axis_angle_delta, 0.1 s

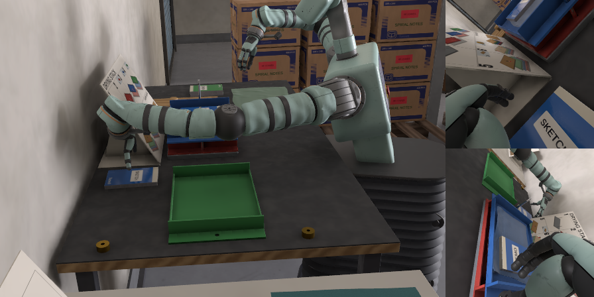R 465 -208 1018, 16 6 -99, 25 96 10, 27, tips 12 20 104, 18 59 105, 4 60 105. L 662 385 883, 0 0 -100, -35 93 0, 81, tips 13 23 96, 18 -102 97, 3 -102 98. Base. Camera 44 1509 1444, 27 -88 -39, -96 -28 -3

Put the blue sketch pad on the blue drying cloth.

right position: 0.0 0.0 0.0; gripper: 2.7; thumb: 0.0 0.0 0.0; index: 0.0 -0.1 0.0; middle: 0.0 0.0 0.0
left position: 0.1 -0.1 -0.6; rotation: 0.35 0.67 0.66 0.1; thumb: 0.0 -0.1 0.1; index: 0.0 0.1 0.0; middle: 0.0 0.0 0.0
base: 0.0 0.0 0.0
